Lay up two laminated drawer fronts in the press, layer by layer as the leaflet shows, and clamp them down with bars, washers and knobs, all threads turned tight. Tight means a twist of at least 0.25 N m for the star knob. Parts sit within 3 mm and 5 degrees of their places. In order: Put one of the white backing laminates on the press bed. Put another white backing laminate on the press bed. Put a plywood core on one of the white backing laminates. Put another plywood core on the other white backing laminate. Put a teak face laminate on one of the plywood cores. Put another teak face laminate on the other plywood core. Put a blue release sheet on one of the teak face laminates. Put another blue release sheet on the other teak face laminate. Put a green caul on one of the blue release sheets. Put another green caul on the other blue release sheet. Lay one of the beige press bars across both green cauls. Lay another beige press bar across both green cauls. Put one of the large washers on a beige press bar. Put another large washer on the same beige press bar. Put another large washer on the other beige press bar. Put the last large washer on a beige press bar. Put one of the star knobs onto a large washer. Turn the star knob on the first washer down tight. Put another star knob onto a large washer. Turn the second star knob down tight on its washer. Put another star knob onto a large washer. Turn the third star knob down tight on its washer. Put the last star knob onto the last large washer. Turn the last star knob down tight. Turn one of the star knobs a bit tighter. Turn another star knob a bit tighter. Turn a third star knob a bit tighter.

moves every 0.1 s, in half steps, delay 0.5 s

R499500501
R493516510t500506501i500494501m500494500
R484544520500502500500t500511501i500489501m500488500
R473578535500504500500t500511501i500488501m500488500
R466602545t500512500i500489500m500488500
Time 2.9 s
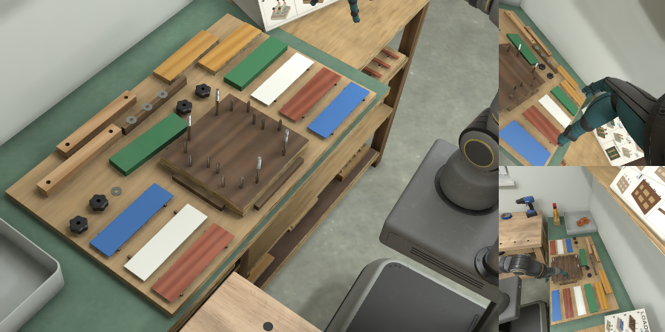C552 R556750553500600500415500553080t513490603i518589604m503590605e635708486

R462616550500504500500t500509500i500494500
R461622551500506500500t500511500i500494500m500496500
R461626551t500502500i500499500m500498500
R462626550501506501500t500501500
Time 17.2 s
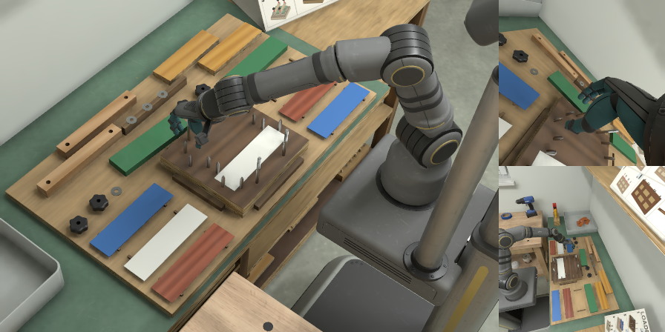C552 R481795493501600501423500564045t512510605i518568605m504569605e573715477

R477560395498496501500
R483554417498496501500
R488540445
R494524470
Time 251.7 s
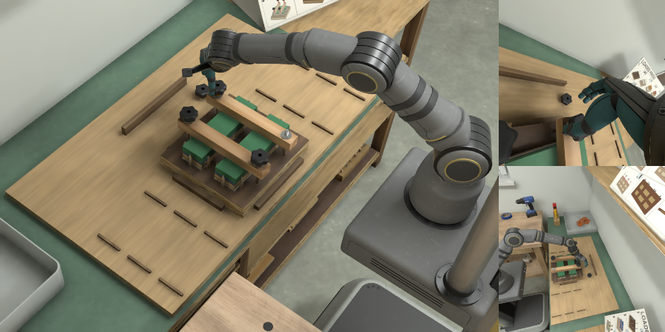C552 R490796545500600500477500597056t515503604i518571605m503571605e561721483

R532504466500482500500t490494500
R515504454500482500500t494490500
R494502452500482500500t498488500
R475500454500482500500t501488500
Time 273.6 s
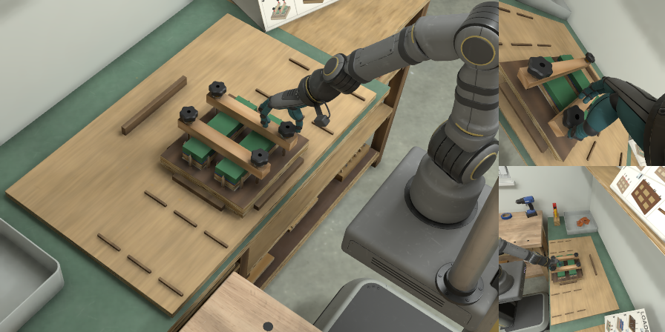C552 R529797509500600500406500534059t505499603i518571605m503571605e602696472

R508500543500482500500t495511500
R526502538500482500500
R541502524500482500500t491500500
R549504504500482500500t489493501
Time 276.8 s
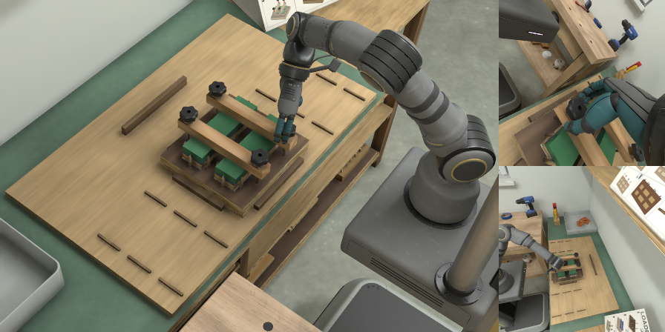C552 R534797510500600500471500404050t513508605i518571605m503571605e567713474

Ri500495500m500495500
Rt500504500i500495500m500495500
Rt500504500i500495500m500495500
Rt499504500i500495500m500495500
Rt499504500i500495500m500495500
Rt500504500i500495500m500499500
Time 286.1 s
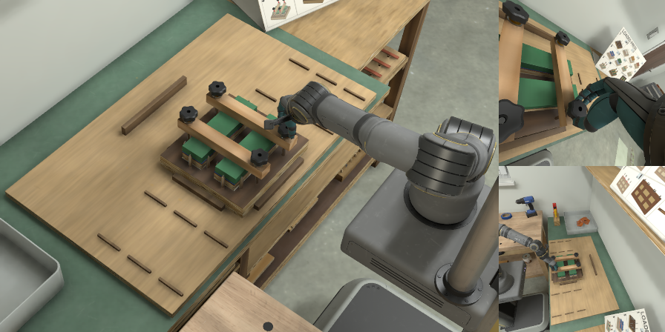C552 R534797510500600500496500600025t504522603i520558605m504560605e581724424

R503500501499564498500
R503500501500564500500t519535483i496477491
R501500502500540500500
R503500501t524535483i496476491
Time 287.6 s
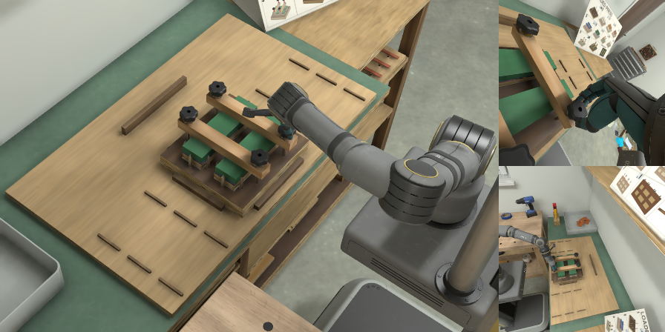C552 R534797510500600501530499595025t498522602i519560605m504560605e574734422

Rt510491502m500507500
Rt507496501i500503500m500502500
Rt505499501i500497500
hold
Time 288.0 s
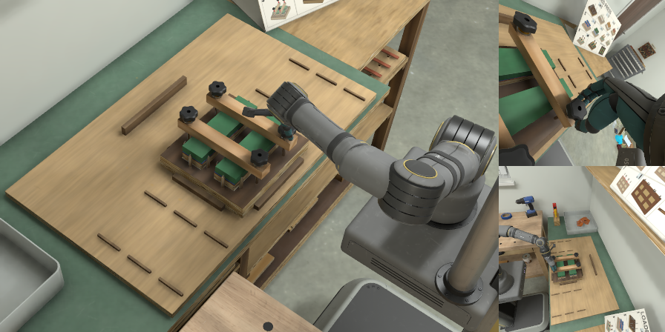C552 R534797510500600500531500595032t500519602i518564605m504562605e574734422

R501500502500478500500
R501500502500440500500
R501498502500402500500
R502498504500380500500
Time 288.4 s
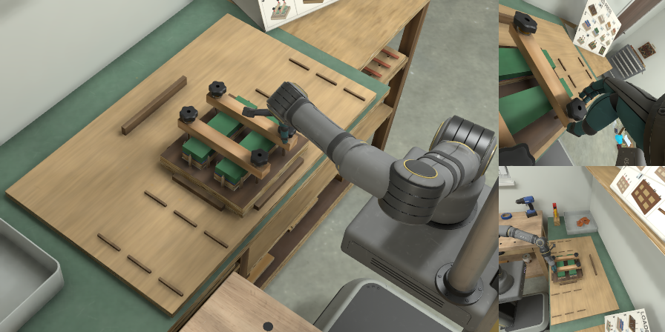C552 R534797510500600500531500595050t510508604i517573605m504570605e574734422

R502500504500374500500
R502500504500372500500
R501502502501390502500
R501504502501420502500
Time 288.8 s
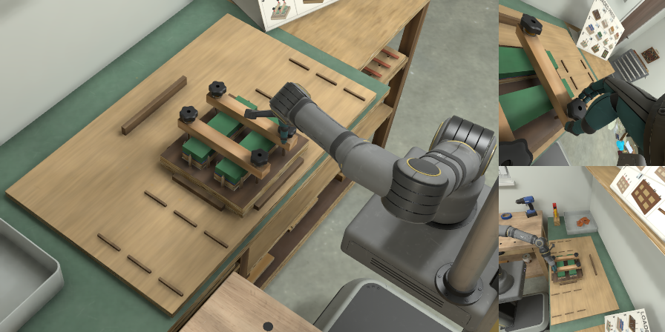C552 R534797510500600500514500599049t512508604i517570605m504570605e579727423

R500504500500450500500
R500502500500466500500
R500500500500472500500
R499498503500474500500
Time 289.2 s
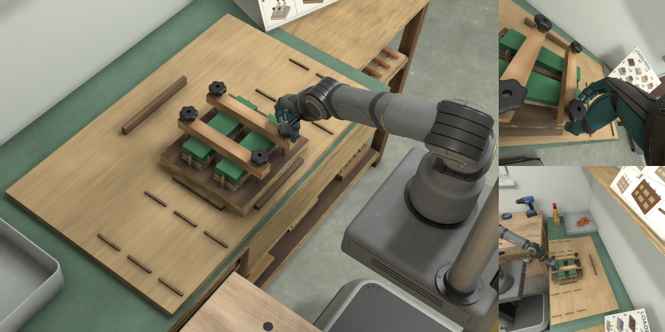C552 R534796510500600500446501584049t512508604i517570605m504570605e595702447

R499500503500474500500
R500500500500476500500
R503504501499476498500
R503502501499476498500
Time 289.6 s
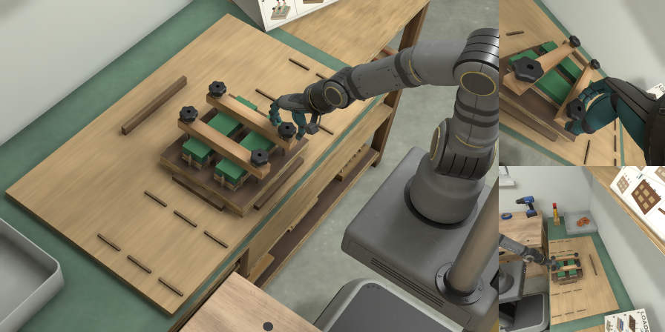C552 R534797510500600500422500563049t512508604i517570605m504570605e603697462

R501502502498466501500
R499500503499448503500
R497498504499432503500
R497498504501418502500
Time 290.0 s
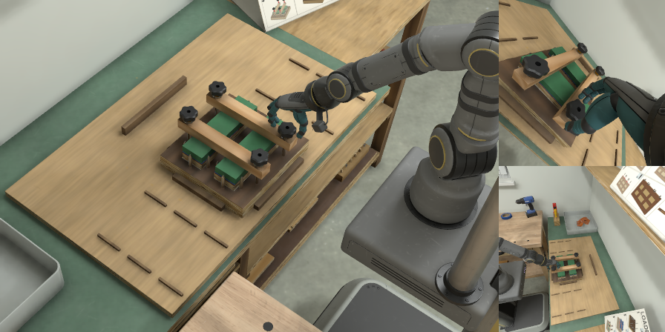C552 R534797510500600501414500551049t512508604i517570605m504570605e606696469

R497498504501402502500
R501490502501398502500
R502462504498424501500
R500438500500456500500
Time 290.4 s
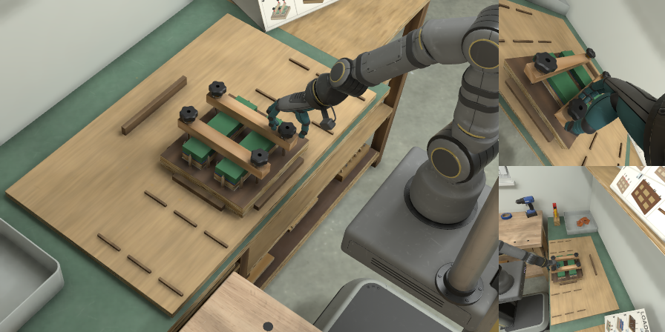C552 R534797509501600499405501532049t512508604i517570605m504570605e606696473

R493432490499470498500
R485444479499466498500
R478466471499458498500
R475484468498456501500
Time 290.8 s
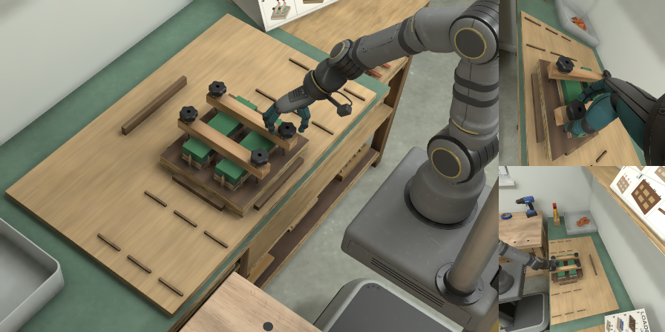C552 R534796510500600500402500480049t512508604i517570605m504570605e602697479

R475494468498454501500
R473498469500454500500
R473498469500454500500e465510515
R474500466500454500500
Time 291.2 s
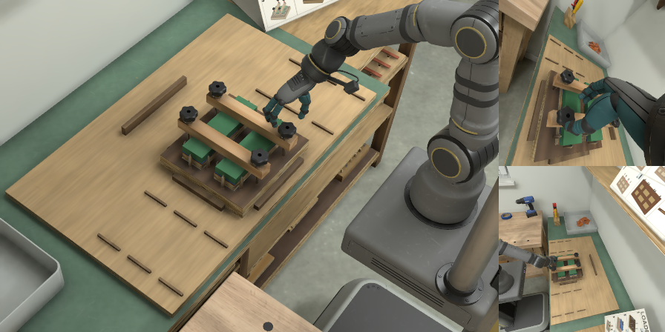C552 R533786508500600500409500459049t512508604i517570605m504570605e603697477

R474500466500452500500
R475500468500452500500
R475500468500452500500
R475500468498454501500
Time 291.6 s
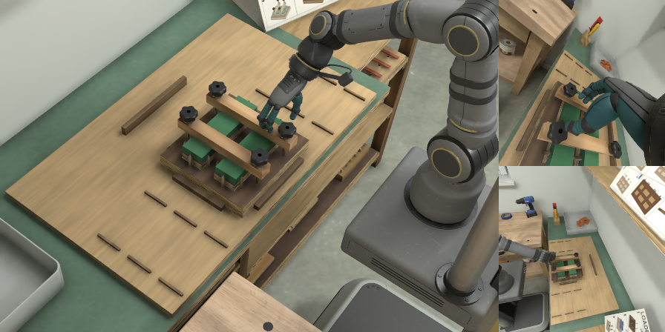C552 R528785502500600500422500437049t512508604i517570605m504570605e599698480

R475506468498454501500
R476518470498458501500
R481544476500468500500
R488562486500480500500
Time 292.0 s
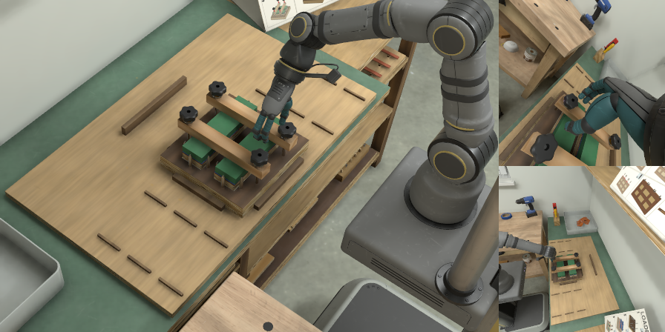C552 R524785497500600500442501419049t512508604i517570605m504570605e593700482

R496560496500490500500
R499544498
R501526502
R501514502
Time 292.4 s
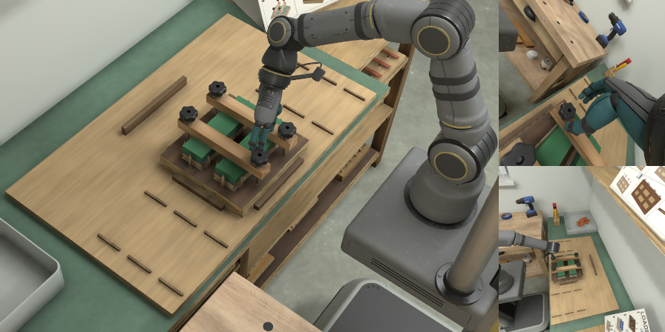C552 R520787491500600500465500406049t512508604i517570605m504570605e586703485

hold
hold
hold
Rt501502500i500499500m500499500
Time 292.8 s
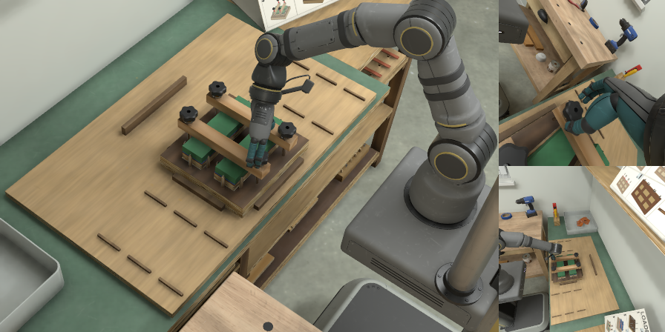C552 R519796490500600500471500404049t512508604i517570605m504570605e582706488

Rt501505500i500495500m500495500
hold
Rt500505500i500495500m500495500
Rt500504500i500495500m500495500
Rt500504500m500495500
Rt500504500i500496500m500496500
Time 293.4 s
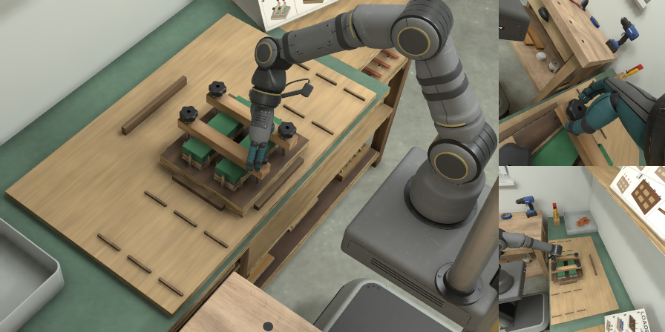C552 R519797490500600500471500404047t512509604i517569605m504569605e582706488

Rt500504500i500496500m500501500
Rt500501500i500496500m500501500
Rt500502500i500499500m500498500
Rt501517496i500490498m500493499
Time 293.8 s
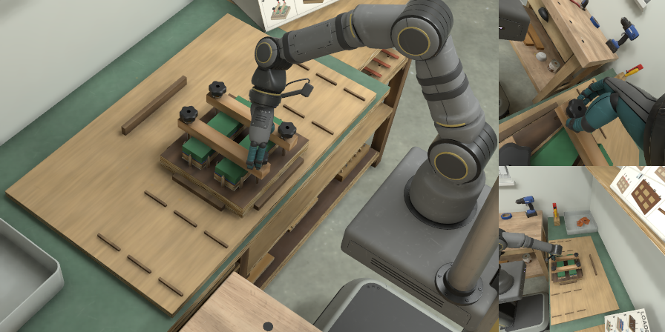C552 R519797490500600500471500404035t513515604i517563605m504563605e582706488

Rt502526492i500485495m500490497
Rt502524493i500485496
R500498500t503525492i499484495m500491497
R502496499501502502500t503526491i499483495
R502496499501528502500
R502496499501568502500t503527490
R502498499500602500500t503529489i499482494m501492497
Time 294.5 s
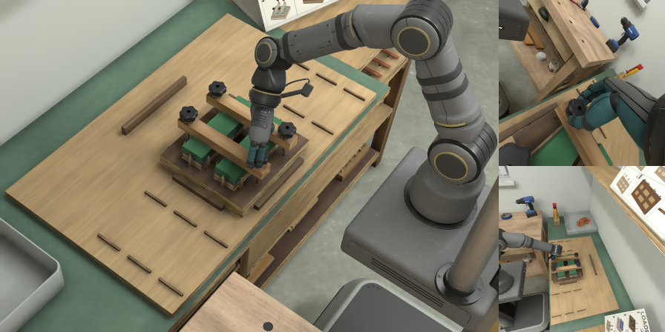C552 R519797490500600500471500404028t513519604i518559605m503560605e582706488

R502498499500620500500t504532487i499479493m501491497
R500496500500626500500t505535485i499477492m501489497
R500496500500628500500
R502496499498600501500t507535485
R502498499498562501500
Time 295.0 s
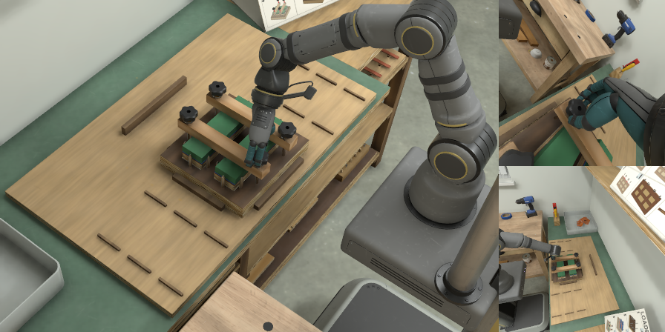C552 R519797490500600500452500412027t512519604i518559605m503559605e587703485

hold
hold
Rt510534485i497477491m501490496
hold
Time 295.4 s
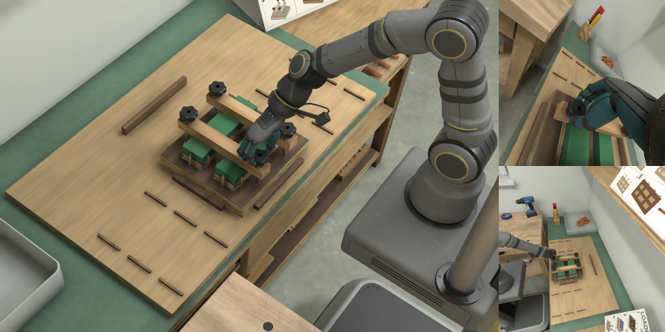C552 R519797490500600501407500464026t510519604i520558605m503559605e597698477

hold
hold
Re496500488
Rt510535484i495477490
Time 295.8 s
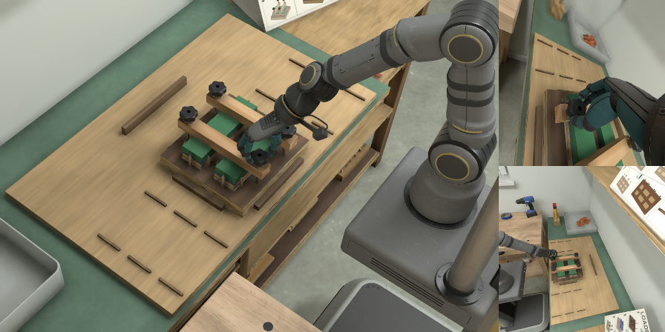C552 R519797490500600500402500482026t510520604i521558605m503559605e598697476

Re495500482
hold
Re495500482
hold
Re493500481
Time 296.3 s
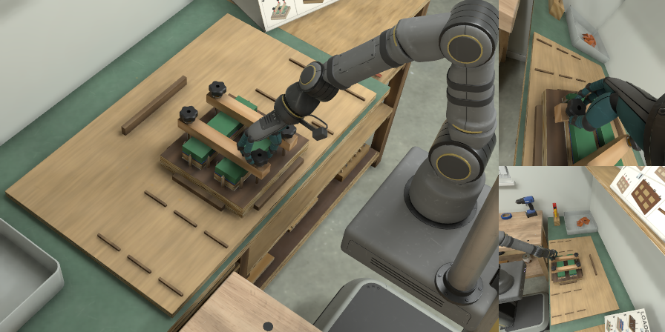C552 R519797490500600500402500482026t511520604i522558605m504559605e598697475

Rt510535484i496476490e492500479
Re490500476
Re491502473
Re489504470
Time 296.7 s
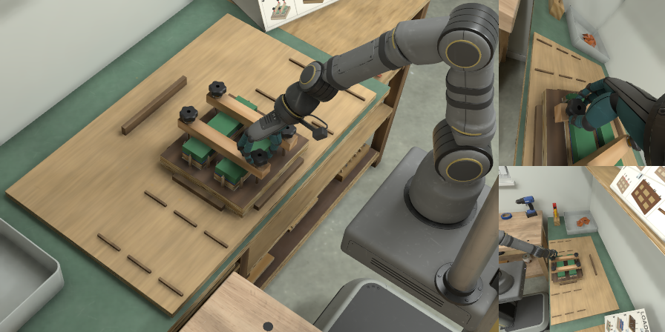C552 R519797490500600500402500482026t512520604i521559605m503559605e597698473

Re486506462
Re481508454
R501498497500508500500e485508449
R500498496500546500500e516500461
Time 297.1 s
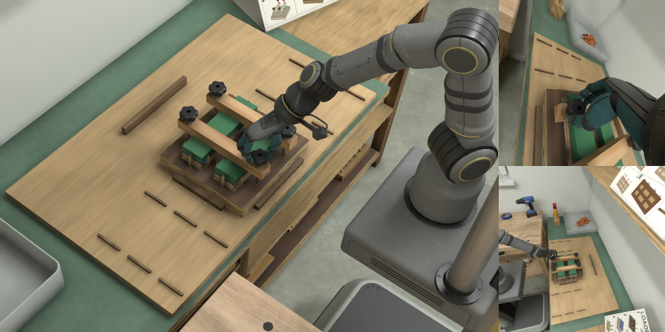C552 R519797490500600500402500482026t513520604i520559605m503558605e595698469

R503498496502586499500e531498451
R503500496500610500500
R500498496501612502500e498554340
R498496496501610502500t509534484i496474489e480602293
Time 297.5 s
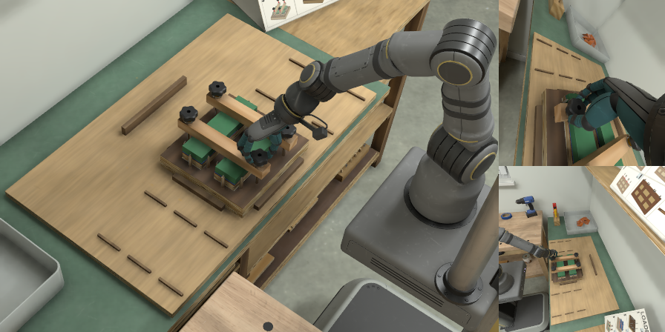C552 R519797490500600500402500482026t513520604i520559605m503558605e592699463

R497496495501608502500e476644288
R498496496501612502500e472674315
R498496496501620502500t504534485i504477493e467682360
R496496497503630501500
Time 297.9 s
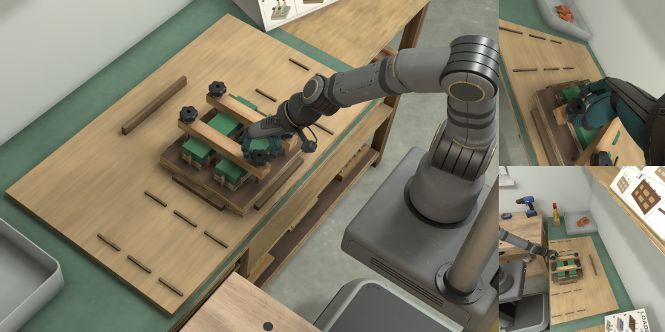C552 R520797490501600500408501540026t515520604i520560605m503559605e595701450

R495496498503636501500t501533485i503476492
R496496500503640501500t502533485i500474490
R495496503503640501500
R497496504503632501500
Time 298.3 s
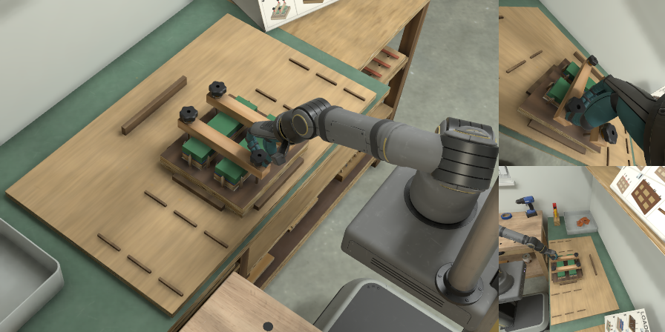C552 R520797490501600499442501582026t520521604i514560605m502558604e590725419

R502496504502598499500
hold
R506496499t519534485i501477491
Rt522534485i500477492
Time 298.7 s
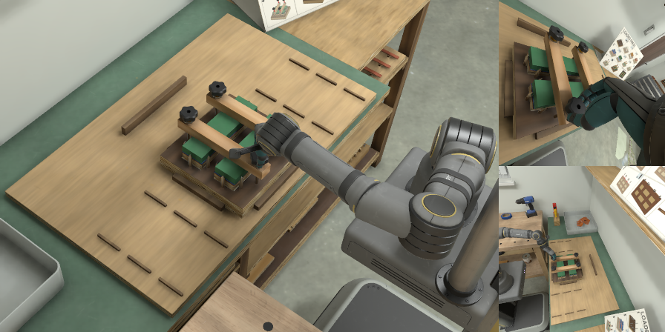C552 R519797489499600500515500599027t511521604i516561605m503559605e579747414

Rt523534484i499476491
Rt523534484i498475490
Rt513518495i498487496m500495498
Rt499500500i499500500m500500501
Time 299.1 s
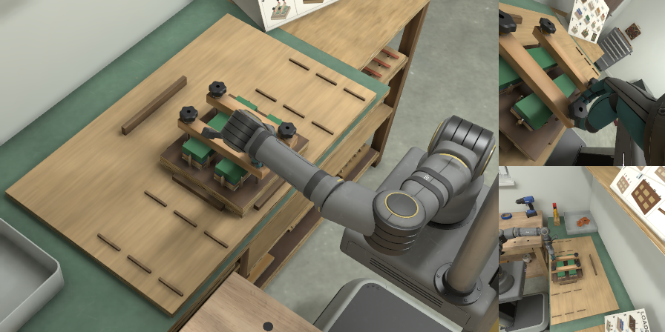C552 R518797490500600501553499585025t501521602i517559605m504559605e571751419

Rt497499500i497501500m500502500
Rt499498500i499501500m500502500
Rt500498500i499502500m500502500
Rt501498500i499502500m500503500
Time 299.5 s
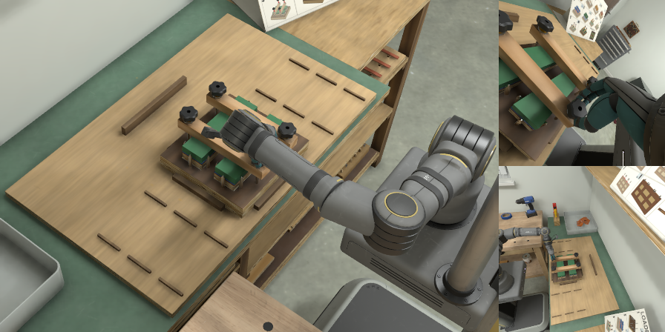C552 R519797489500600501553499585024t505521603i523558605m504559604e571751419

Rt504490500i499509500m500508500
Rt507490501i498512500m500509500
Rt508492501i497510500m500506500
Rt507497501i498503500
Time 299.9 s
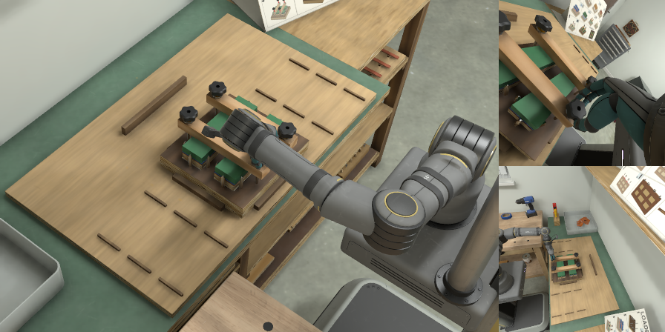C552 R519797490500600501554499584030t502519603i521562605m504561605e570751419

Ri499497500
Ri500496500m499500500
hold
Rt501500500e502476504
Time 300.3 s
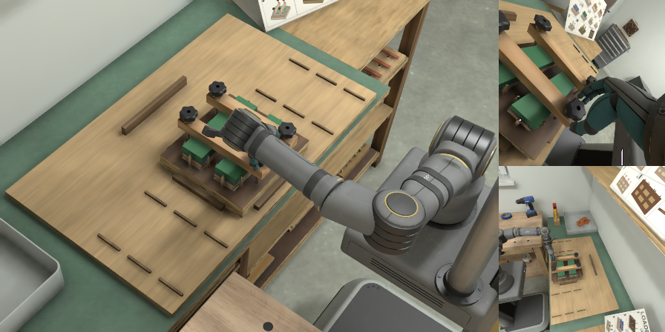C552 R519797489500600501554499584049t508510604i519573605m504569605e570751419

Re505452509
Re505434515
R501500502498486501500e518426513
R499498503498446501500
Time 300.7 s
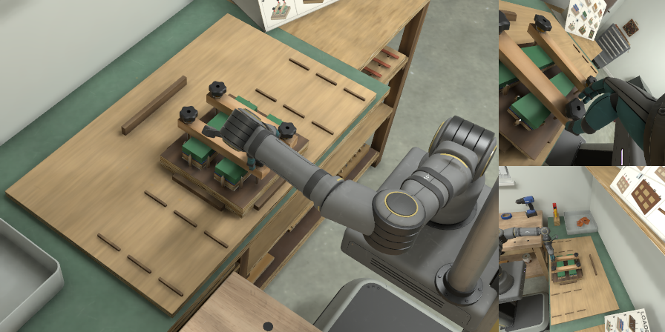C552 R519797490500600501554499584048t512509604i518570605m503570605e570751419

R501498502500406500500
R501498502500378500500
R503500501502368499500
R501500502502366499500
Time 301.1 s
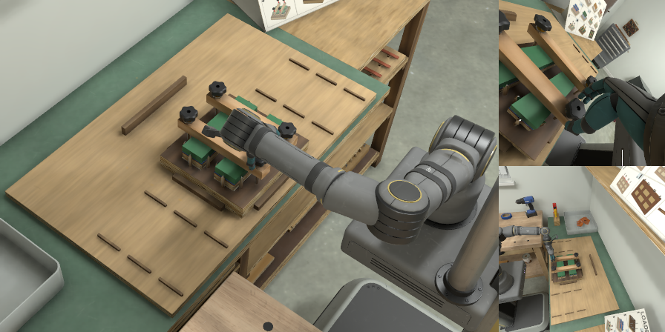C552 R519797490500600501553500585048t512509604i518570605m503570605e571742421

R501500502503366501500
R501500502501366502500
R501488502501382502500
R501458502501420502500
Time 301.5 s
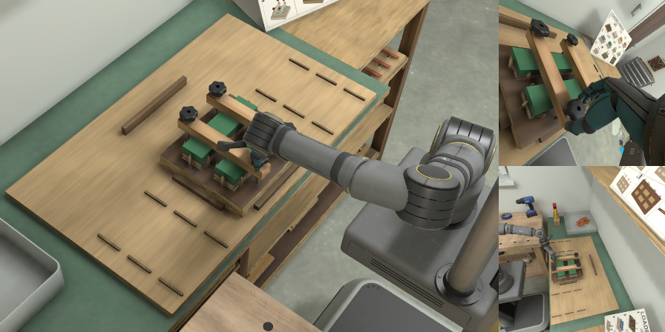C552 R519797490500600499498501600048t513509604i518570605m503570605e584729419

R491430509
R466420526
R439430549500494500500
R419454566500492500500
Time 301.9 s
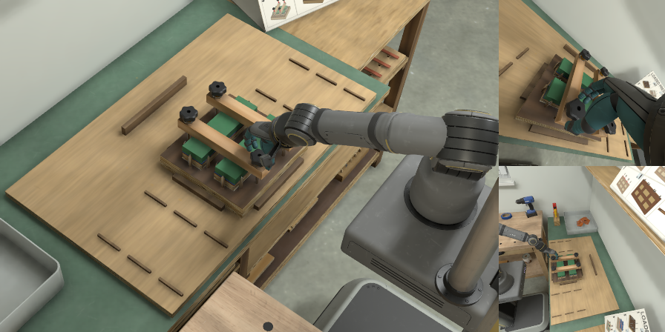C552 R519796490500600500430500572048t513509604i518570605m503570605e595706438

R411476572500486500500e424502563
R417490566500474500500e427506568
R426496558498464501500
R438498549499456503500
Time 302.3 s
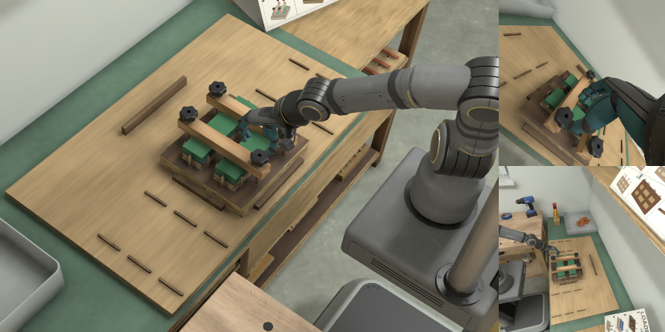C552 R515785492500600501418500558048t513509604i518570605m503570605e599700449

R444496544499452503500
R449498541499450503500
R450500539498450501500
R450500539498450501500
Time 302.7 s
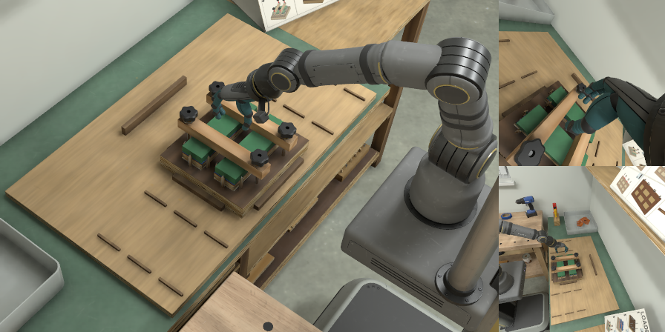C552 R500782504501600501411501545048t513509604i518570605m503570605e587701459

R450502539498450501500
R450510539498450501500
R454522537499452503500
R465550529499464503500
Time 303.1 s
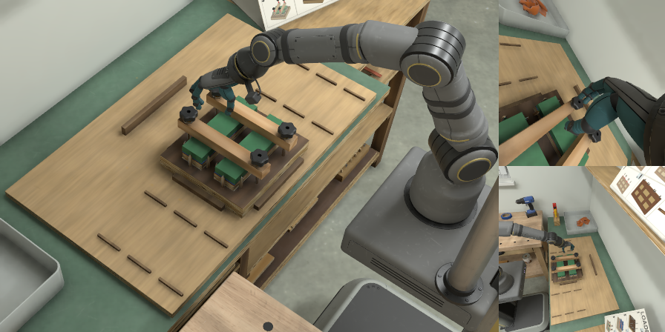C552 R492782510500600501402500522048t513509604i518570605m503570605e580703470

R478574518499478503500
R491576509e470536520
R497560504500496500500
R501536502
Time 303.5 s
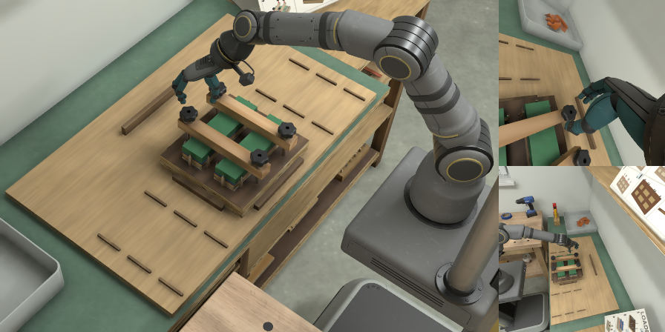C552 R484783516501600501400501494048t513509604i518570605m503570605e571710479

R501518502
hold
hold
hold
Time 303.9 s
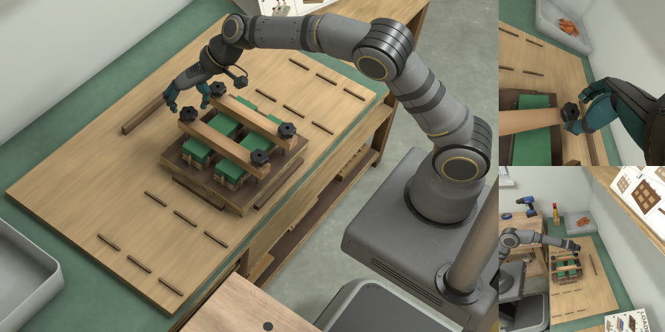C552 R481794518500600500401500484048t513509604i518570605m503570605e566717484

Rt500502500i500498500m500498500
Rt500505500i500495500m500495500
Ri500495500
Rt500505500i500495500m500495500
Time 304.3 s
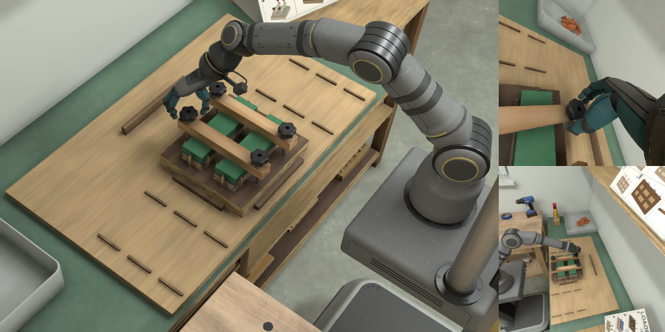C552 R481797518500600501401500484048t513509604i518570605m503570605e565718484

Rt500504500i500495500m500495500
Rt500504500i500495500m500495500
Rt500504500i500495500m500495500
Rt500504500i501500500m501500500
Rt500499500i500499500m501500500
Rt501512497i500491498m500496498
